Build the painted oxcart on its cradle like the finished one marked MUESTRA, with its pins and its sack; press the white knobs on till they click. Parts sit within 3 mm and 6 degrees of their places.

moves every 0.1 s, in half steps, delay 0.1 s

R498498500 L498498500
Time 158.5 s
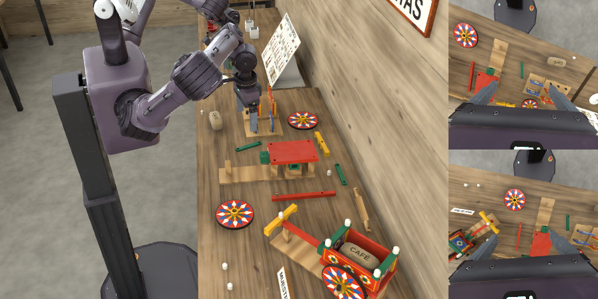C539 R508696533500600500470500595110e478617465 L497696611500600499470501596110e431616647

hold
R498498498500498500500 L496500500
R500498496502496500500
R504496494504494500500e494498494
R506494492506490498500e488494492
R508490492508486498500e486496488
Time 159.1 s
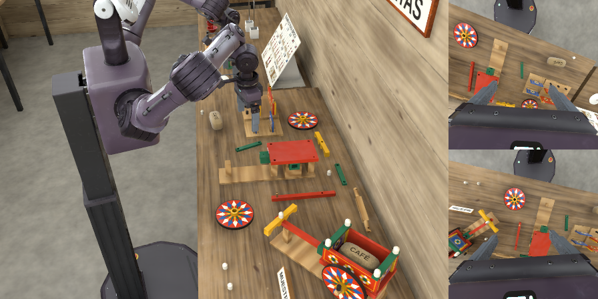C539 R510696532500600502466498594110e477617464 L497696611500600499470501596110e431616647

R510488490508484498500e484498486
R512488488510482498500e480498482
R514486486514478498500e476498478
R514484484514474496500e474498474
R514482482516472494500e472500472
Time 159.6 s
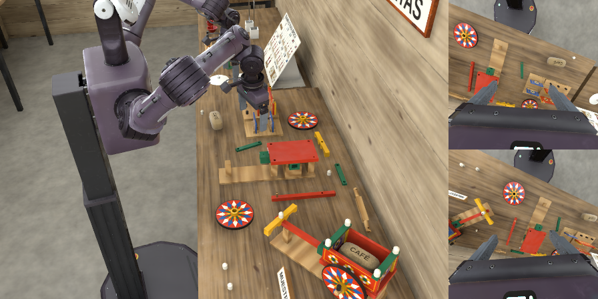C539 R514692529500599514447488584110e469616456 L497696611500600499470501596110e431616647

R516480482518468492500e470502470
R516478482522466488500e466506468
R516476484524462486500e464510466
R514474482524460484500e466514466
R514472482526456480500e466518464 L498498500
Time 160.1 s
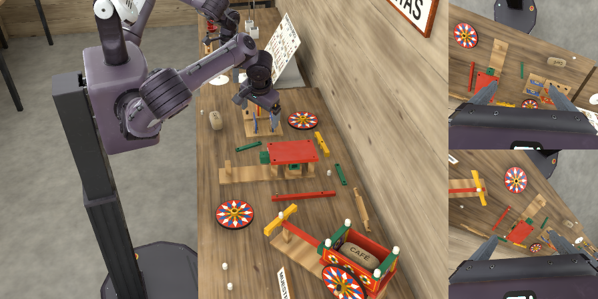C539 R519686524502594535421480558110e459619446 L497696611500600499470501596110e431616647

R512472484528454474500e464522462
R510470486530452470500e464528462
R506468490532450466500e466532464
R504466492534448460500e470538464
R502466494537446454500e474544464
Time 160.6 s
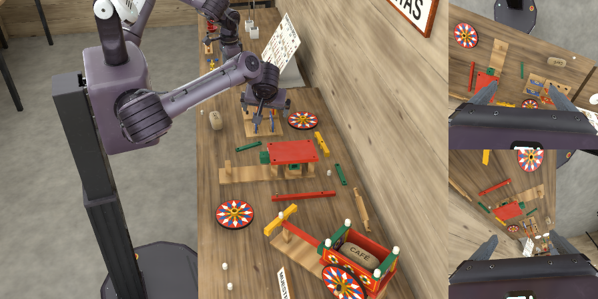C539 R522679520504580560401494515110e451625437 L497696611500600499471501596110e431616647

R498466498537446448500e478548468
R494464502537446442500e482552470
R490464506539448436500e488554474
R486464510539448432500e496556476
R482464512541450428500e504560480
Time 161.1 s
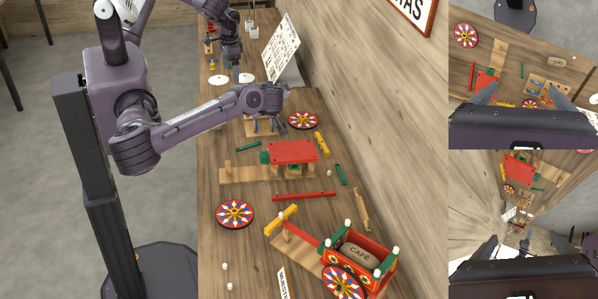C539 R521668521500547588422555471110e444642426 L497696611500600499471501596110e431616647

R480466516543454424500e510560484
R476466518543456420500e516560486
R470466522543460416500e522558492
R470468526545464419500e530558496
R474478532543470434500e540558500
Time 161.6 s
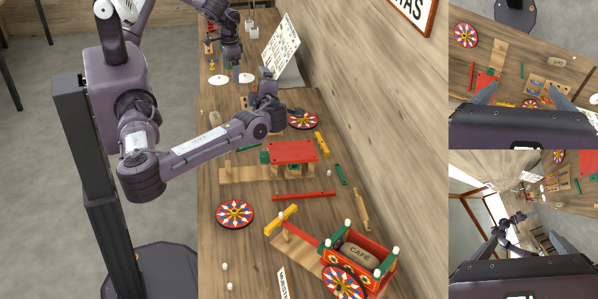C539 R516660525486516598487598482110e446654423 L497696611500600499471500596110e431616647

R490498542530480466500e554552507
R507522560514488506500
R517544580494494538500e580546527
R515560594477496554500e586532537 Le506500498
R505568598467494556500e585516545
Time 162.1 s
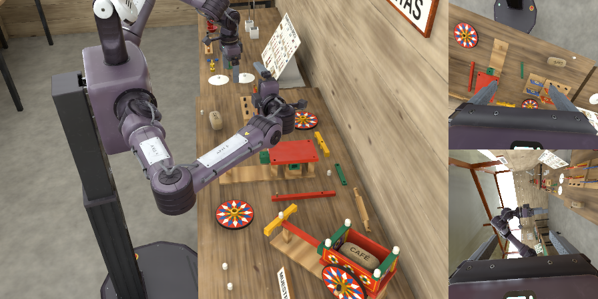C539 R517665541473501596492600496110e461668427 L497696611500600500471500596110e431616647

R493578600455494555500e587498553
R485584592449496547500e581486557
R479586578446500537500e569474559
R477588560442502529500e561462561
R480588542438504521500e557456561
